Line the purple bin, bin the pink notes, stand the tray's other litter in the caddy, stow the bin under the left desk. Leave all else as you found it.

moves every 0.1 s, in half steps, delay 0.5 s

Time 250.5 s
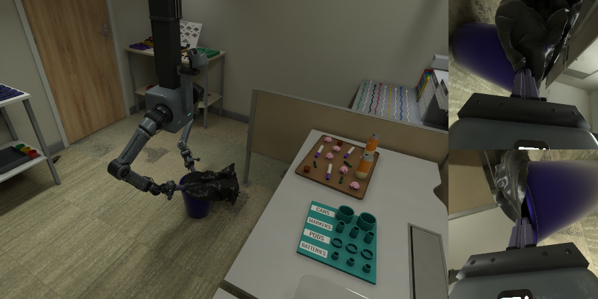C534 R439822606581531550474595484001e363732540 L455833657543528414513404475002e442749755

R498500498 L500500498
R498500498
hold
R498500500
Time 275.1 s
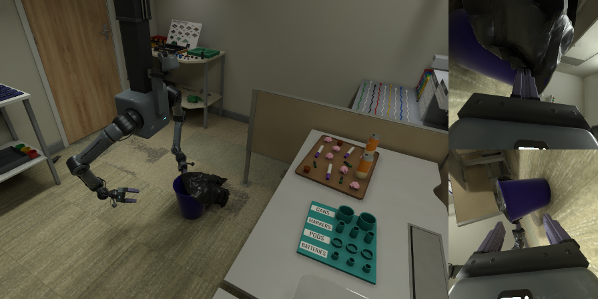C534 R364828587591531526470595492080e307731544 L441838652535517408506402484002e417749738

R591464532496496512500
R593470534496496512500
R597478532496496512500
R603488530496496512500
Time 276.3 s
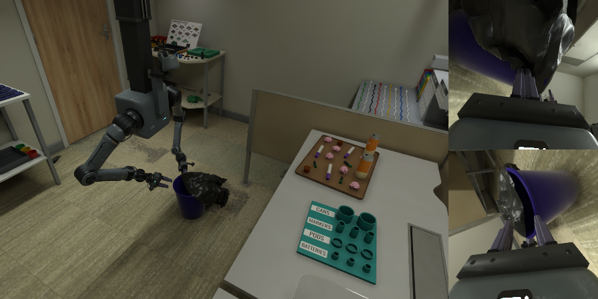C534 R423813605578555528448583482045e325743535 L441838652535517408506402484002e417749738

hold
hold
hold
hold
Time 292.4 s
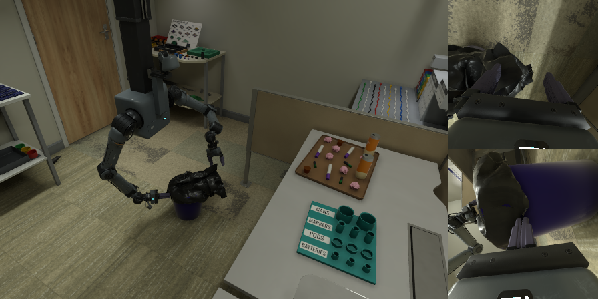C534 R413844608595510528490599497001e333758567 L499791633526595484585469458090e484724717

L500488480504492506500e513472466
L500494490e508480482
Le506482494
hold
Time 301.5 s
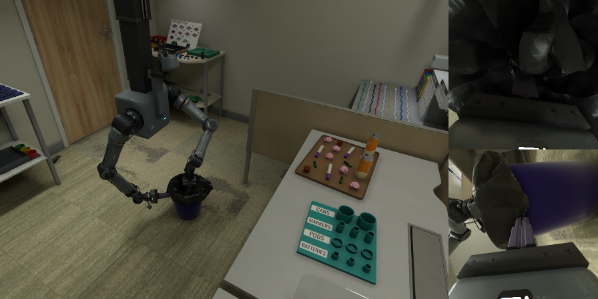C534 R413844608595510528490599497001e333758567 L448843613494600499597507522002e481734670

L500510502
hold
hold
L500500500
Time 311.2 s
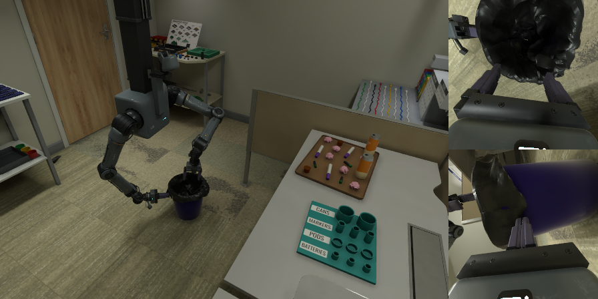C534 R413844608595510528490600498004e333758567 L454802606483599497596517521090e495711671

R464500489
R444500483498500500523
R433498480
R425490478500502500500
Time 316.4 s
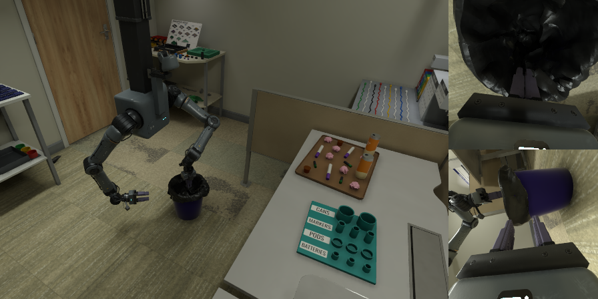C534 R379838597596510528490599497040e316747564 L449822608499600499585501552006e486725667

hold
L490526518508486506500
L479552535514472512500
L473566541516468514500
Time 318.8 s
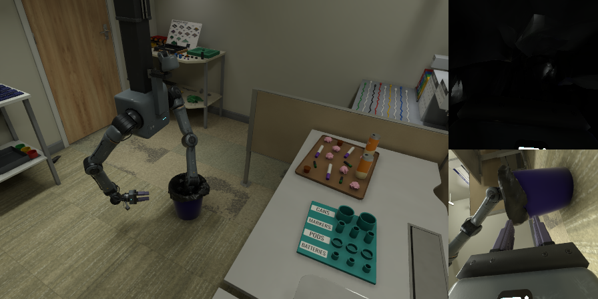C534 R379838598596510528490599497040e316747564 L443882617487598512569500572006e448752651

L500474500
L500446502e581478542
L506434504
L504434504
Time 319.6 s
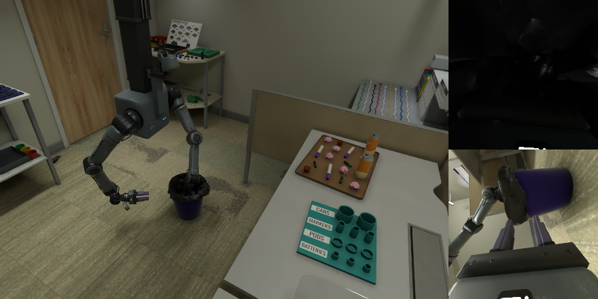C534 R380838598596510528490599498040e316747564 L443873618488599512569500572006e460748658

L504396498500500500500e545462521
L508398496498502498500e540460517
L520402490492506492500
L534408481488510486500
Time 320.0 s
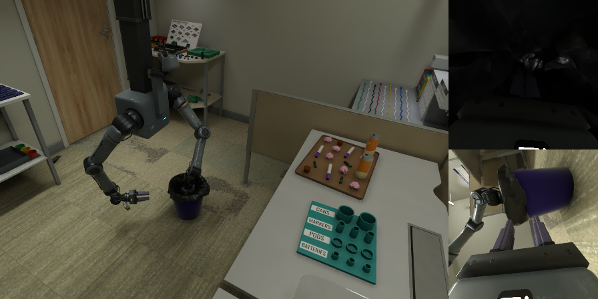C534 R379838598596510528490599498040e316747564 L443855618488599512569500572006e473741665

L534430481488510486500
L526452483490508488500
L516474490494506492500
L508486494
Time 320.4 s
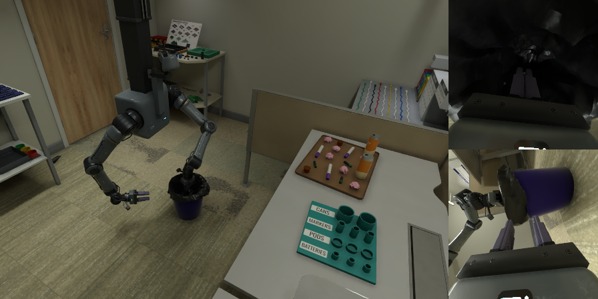C534 R380837598596510528490599498040e316747564 L445832616491599508570501571006e482732670

hold
hold
hold
L500500500498500500500
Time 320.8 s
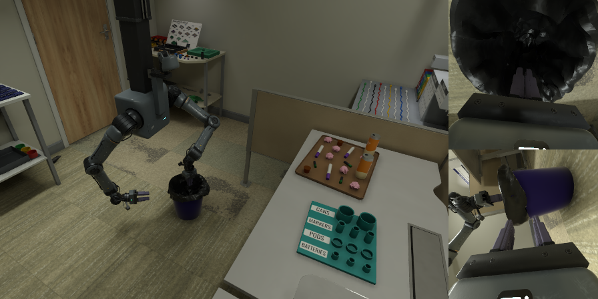C534 R380838598596510528490599498040e316747564 L451820613500600501575500566006e487727672

L502498504498500500540
L515488522492500502540
L529476541486500506540e526474587
L539472555484500508540e525466609
L539474559484498508540
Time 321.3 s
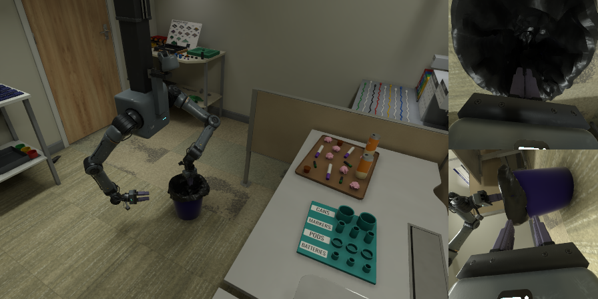C534 R380838598596510528490599498040e316747564 L451820613500600501575500566006e487726672

L539480557482498508540
L537488555480500508535
L537494555480500508500
L537502555480498508500
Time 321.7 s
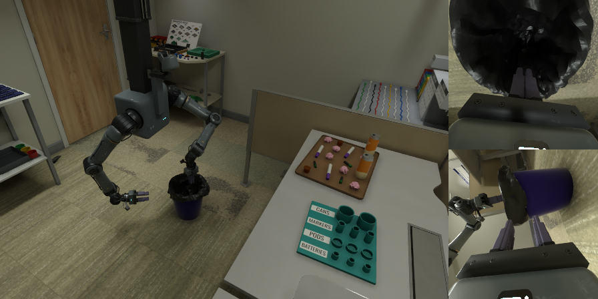C534 R379838597596510528490599497040e316747564 L455816618497600493575507566009e491722688

L533522545484498508500
L525544531488500506500e481498538
L512560510
L500566494
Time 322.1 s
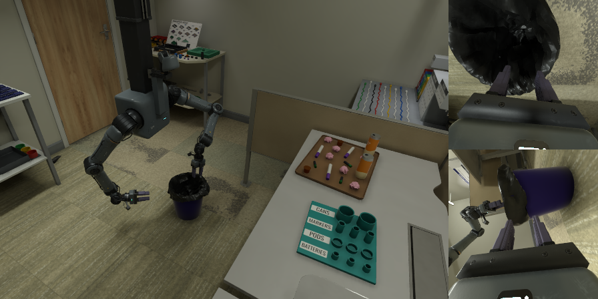C534 R380838598596510528490599498040e316747564 L464812631491597480574520565065e489715715

L492558488
L492548490
L494542492
L496540494
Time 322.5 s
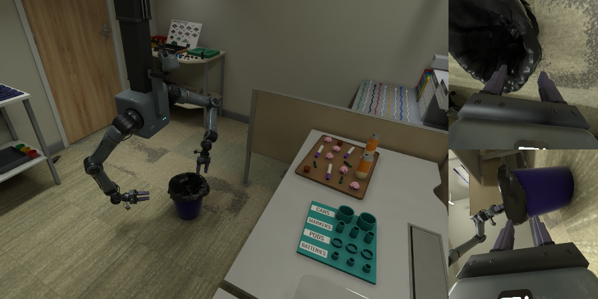C534 R380838599596510528490599498040e316747564 L471819640486594469572531562065e485715724

L498524496
hold
L498500498
L498500500500500500493
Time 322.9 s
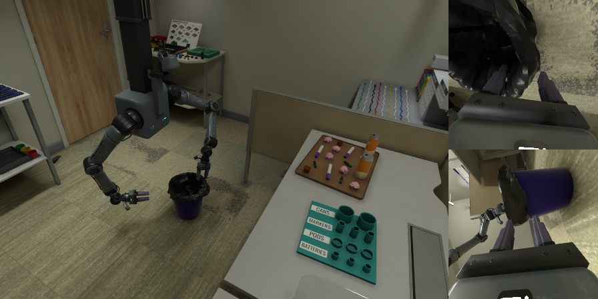C534 R379838598596510528490599497040e316747564 L470831637486594469572531562065e483722720

hold
hold
hold
L502500500500500500493
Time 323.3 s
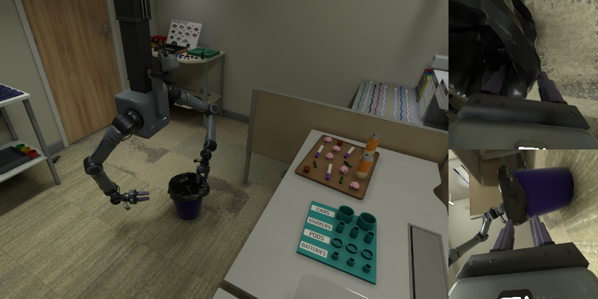C534 R380838598596510528490599497040e316747564 L469835637486594469572531562065e483724718

hold
L500500500500500500493
hold
L500500500500500500493
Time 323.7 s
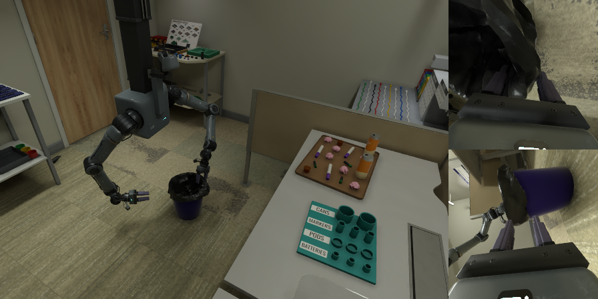C534 R380838598596510528490599498040e316747564 L469835637486594469572531562058e483724718

hold
L500500498500500500493
hold
L500500500500500500493
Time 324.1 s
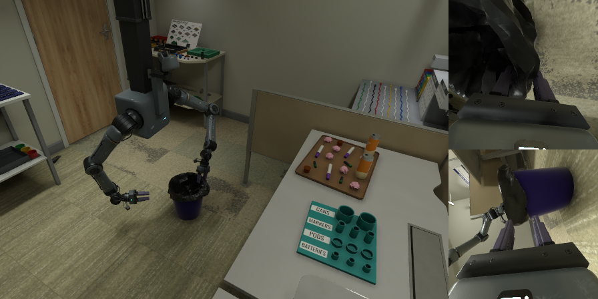C534 R380838598596510528490599498040e316747564 L469835637486594469572531562044e483724718

hold
L500500500500500500493
hold
L502500500500498500493
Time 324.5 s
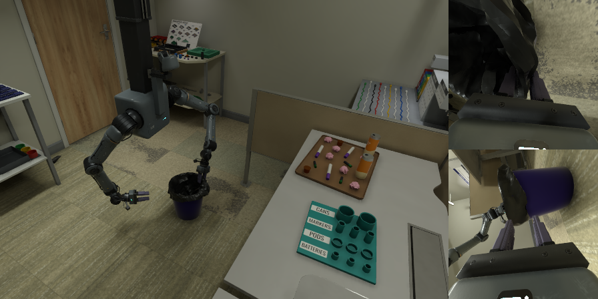C534 R380838598596510528490599498040e316747564 L469835637486594469572531562031e483724718

L502500502
L500500502500500500494
hold
hold
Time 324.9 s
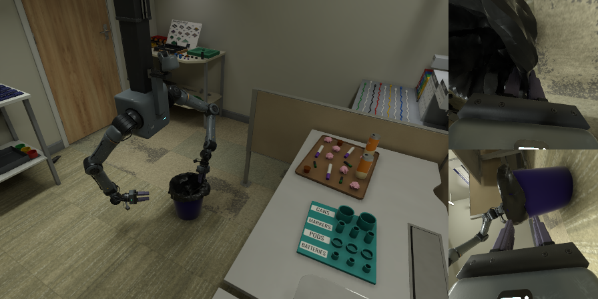C534 R380838598596510528490599498040e316747564 L469835637486594469572531562018e483724718

hold
hold
L502480506
L504460514e507472522
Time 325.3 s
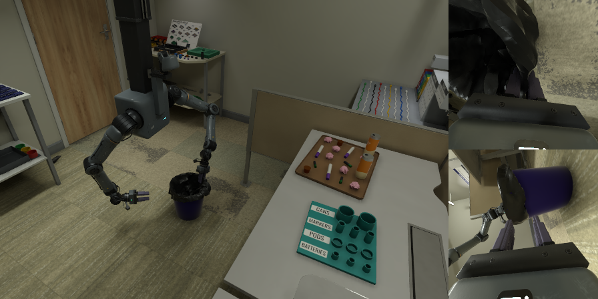C534 R380838598596510528490599498040e316747564 L469835637487594469572531562017e483724718

L505452524498500502500e505464532
L507456538
L509472562498500504500
L510488582
L510496592
L512498590
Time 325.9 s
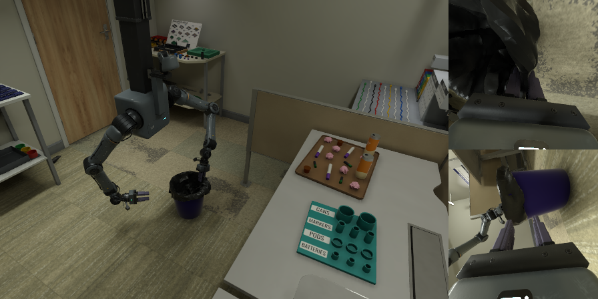C534 R379838598596510528490599498040e316747564 L470830639488595470572529563017e484719722

L514500588
L516500588e471464547
L516498588
L516498590496500504500
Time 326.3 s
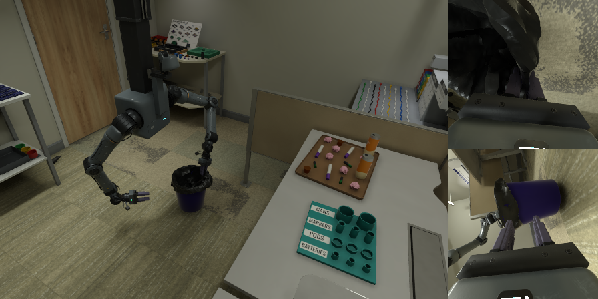C534 R380837598596510528490599497040e316747564 L472825653487594470572530563017e479712736

L512498590
L512498588
L510498568
L507498546
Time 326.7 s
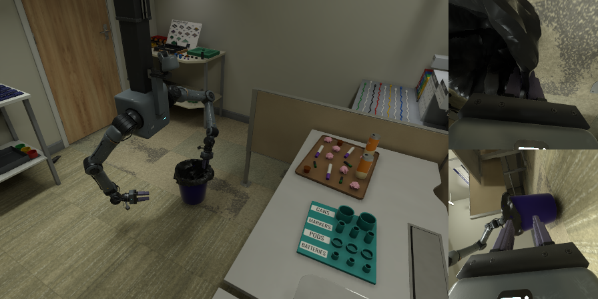C534 R379837598596510528490599497040e316747564 L475825673487594470572530563017e472705747

L505498524
L504500510
L502498504
hold
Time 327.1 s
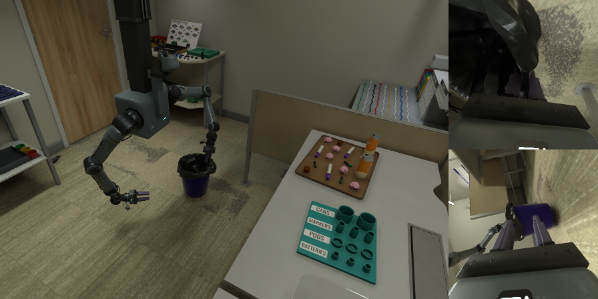C534 R380838598596510528490599498040e316747564 L478825692486594469571531563017e465699754

hold
hold
hold
hold
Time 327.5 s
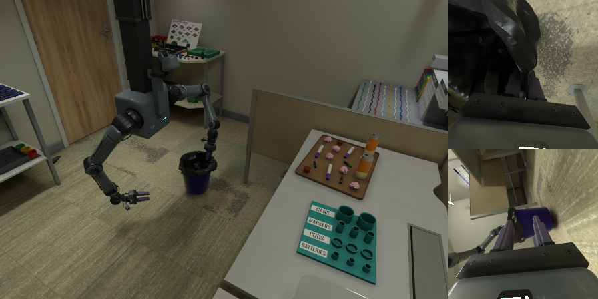C534 R380838598596510528490599498040e316747564 L479825697486594469571531563017e464698755

hold
B501499500
B503499500
B504498500
L502498498 B504498500
B505497500
B506496500
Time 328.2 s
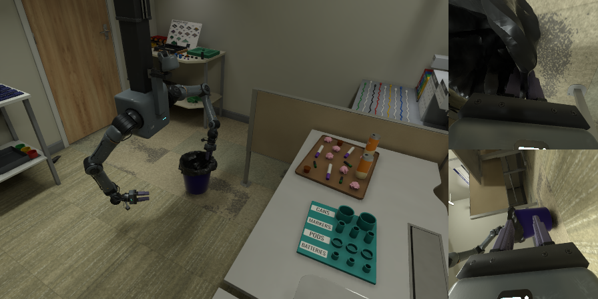C534 R380838598596510528490599498040e316747564 L479825697486594469571531563017e464698755

B507496500
B508496500
B508496500
B508496500
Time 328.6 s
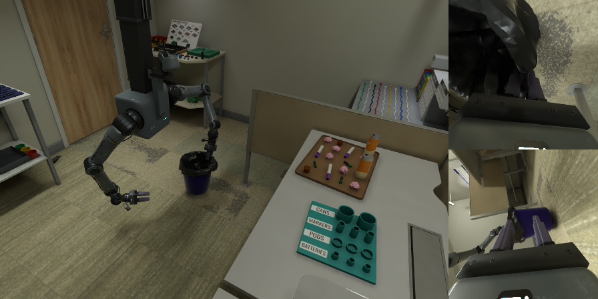C534 R381838596596510528490599497040e317747562 L480825696486594469571531563017e466698753

B509495500
B509495500
B509495500
B509495500
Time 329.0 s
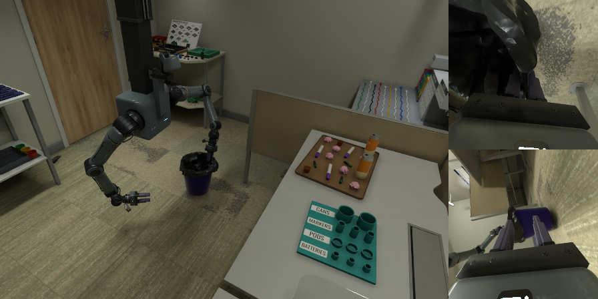C534 R383838594596510528490599498040e319747559 L482825693486594469571531563017e468698750

B509495500
B509495500
B509495500
B508495500
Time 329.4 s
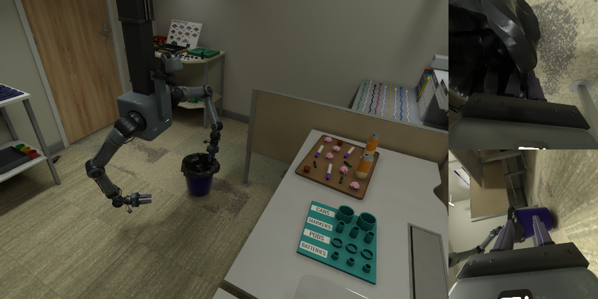C534 R386838590596510528490599498040e322747556 L485825690486594469571531563017e471698747

B508496501
B507496501
B506497500
B505497499
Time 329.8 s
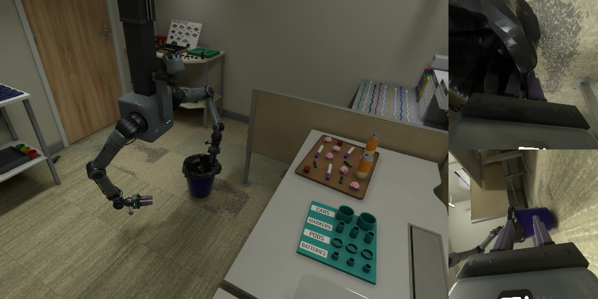C534 R389838587596510528490599498040e325747552 L488825686486594469571531563017e474698743

B505497500
B504498500
B503499500
hold
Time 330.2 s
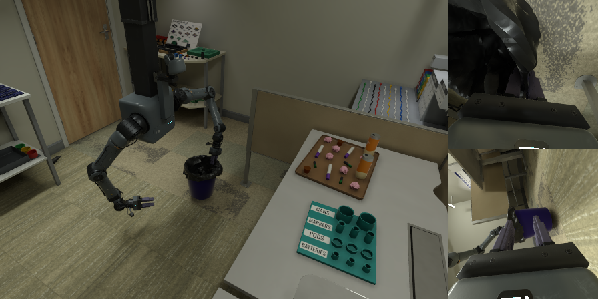C534 R391838583596510528490599497040e327747549 L490825683486594469571531563017e476698740

B501499500
hold
B501499500
B502499500
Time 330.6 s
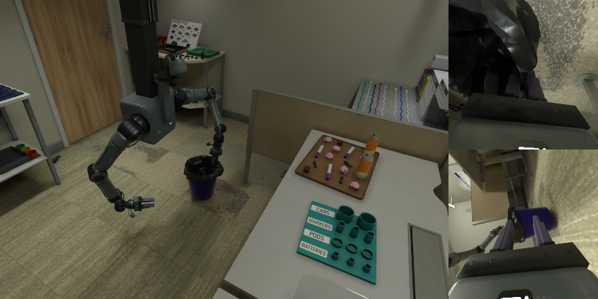C534 R392837582596510528490599497040e329747548 L492825681486594469571531563017e477698739

B504498500
B505498500
B505497500
B506497500
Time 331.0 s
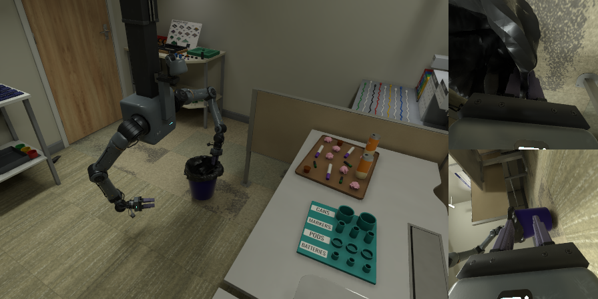C534 R393838582596510528490599498040e329747547 L492825681486594469571531563017e477698738

B507496500
B507496500
B507496500
B508495500
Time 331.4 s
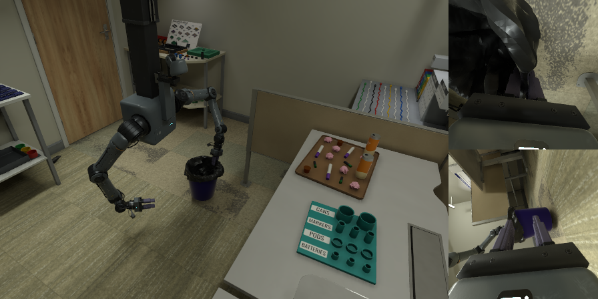C534 R394838580596510528490599497040e330747546 L493825680486594469571531563017e479698737

B509495501
B509495501
B509495500
B509495500
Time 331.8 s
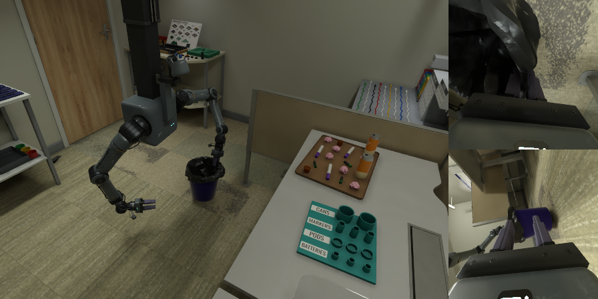C534 R396838577596510528490599498040e332747543 L495825677486594469571531563017e481698734

B509495500
B509495500
L500498500 B509495500
B509496500
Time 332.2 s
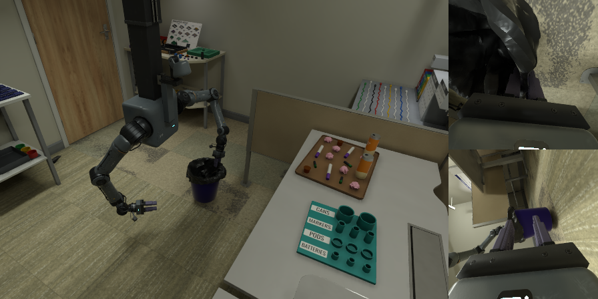C534 R399838574596510528490599497040e335747539 L498825674486594469571531563017e483698731

B508496500
B507496500
B506496500
B505497500
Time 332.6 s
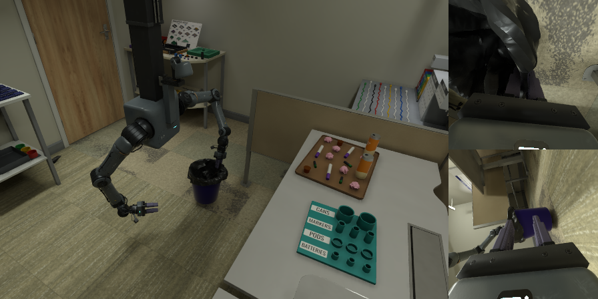C534 R402838570596510528490599498040e338747536 L501825670486594469571531563017e486698727

B504498500
B504498500
hold
B502499500
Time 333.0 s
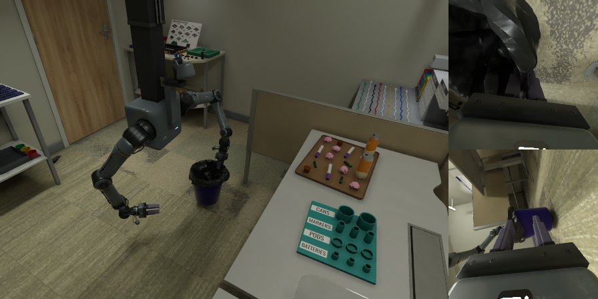C534 R404838567596510528490599497040e340747533 L503825667486594469571531563017e489698724

hold
hold
B501499500
B502499500
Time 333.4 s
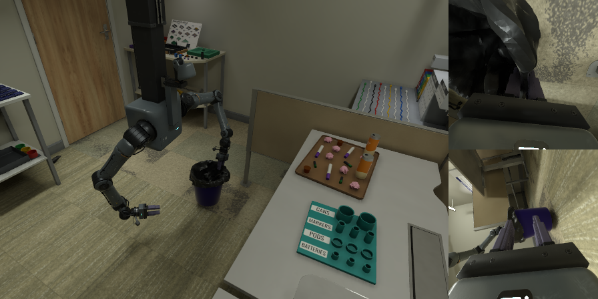C534 R405838566596510528490599497040e342747532 L504825665486594469571531563017e490698723

B503498500
B505498500
B506497500
B506496500
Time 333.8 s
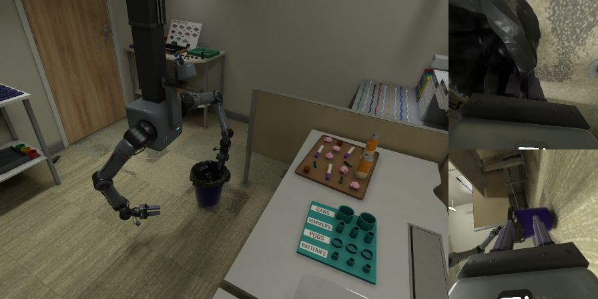C534 R406838565596510528490599497040e342747531 L505825665486594469571531563017e490698722

B507496500
B508496500
B508496500
B508495500
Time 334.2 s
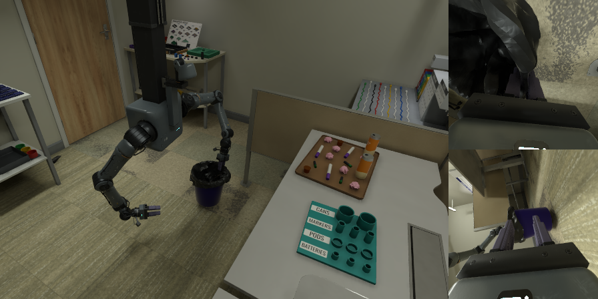C534 R407838564596510528490599498040e343747530 L506825664486594469571531563017e491698721

B509495500
B509495500
B509495500
B509495500
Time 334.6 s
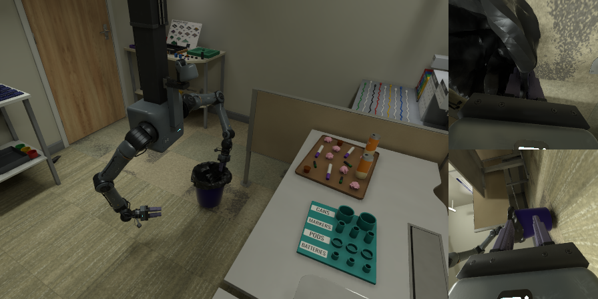C534 R409838561596510528490599497040e346747527 L508825661486594469571531563017e494698718

B509495500
B509495500
B509495500
B508496500
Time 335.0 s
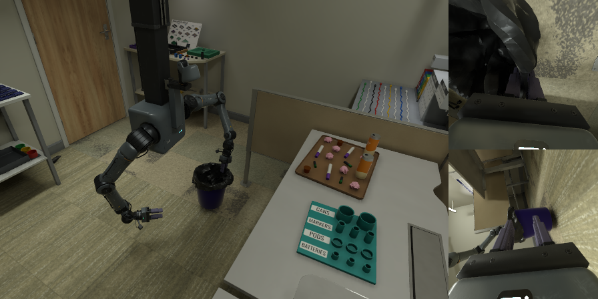C534 R412838558596510528490599497040e348747523 L511825657486594469571531563017e496698714

B507496501
B507496501
B506497500
B505497499
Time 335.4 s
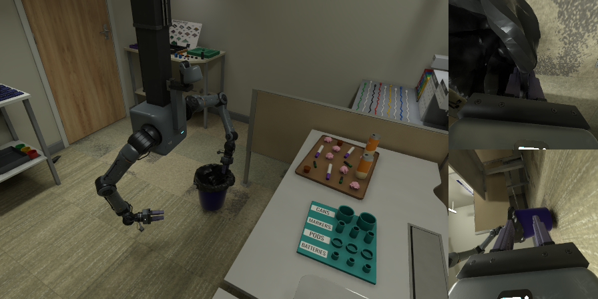C534 R415838554596510528490599498040e351747520 L514825654486594469571531563017e499698711

B504498500
B504498500
hold
B501499500
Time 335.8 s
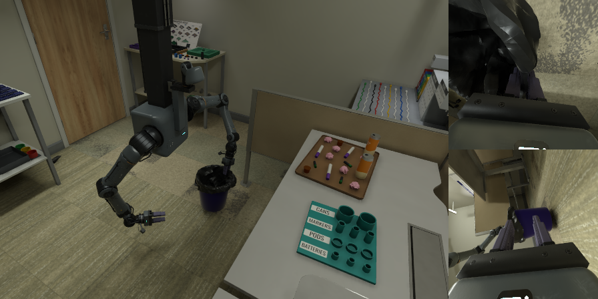C534 R417838552595510528490599497040e353747517 L516825651486594469571531563017e501698709

hold
B501499500
B502499500
B503499500
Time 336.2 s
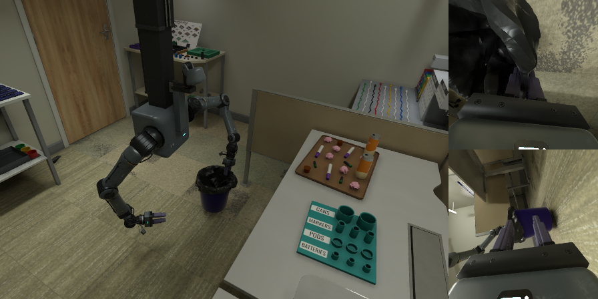C534 R418838550596510528490599497040e354747515 L517825649486594469571531563017e503698707

B504498500
B505497500
B506497500
B507496500
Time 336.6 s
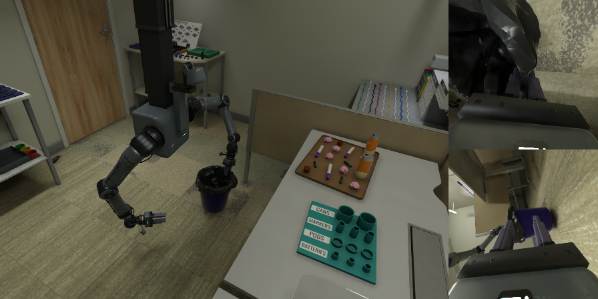C534 R418838549596510528490599498040e355747515 L517825649486594469571531563017e503698706

B508496500
B508496500
B508495500
B509495500
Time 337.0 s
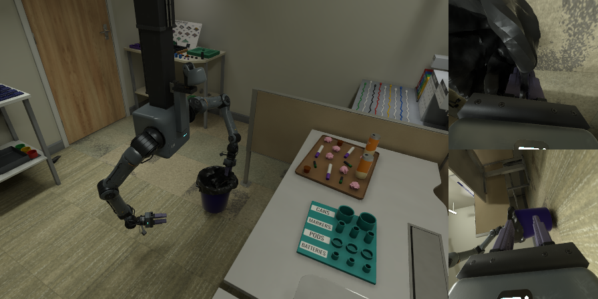C534 R420838548596510528490599498040e356747513 L519825647486594469571531563017e504698704

B509495500
B509495500
B509495500
B509495501
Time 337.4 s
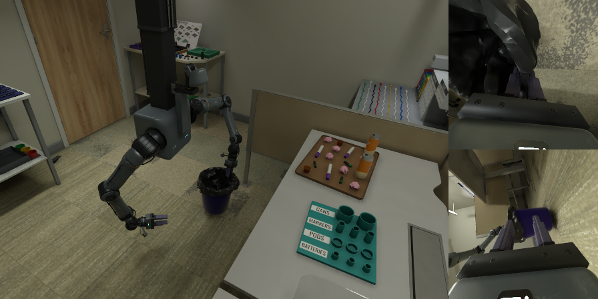C534 R422838545596510528490599497040e359747510 L522825644486594469571531563017e507698701

B508495501
B508496500
B507496500
B506497500
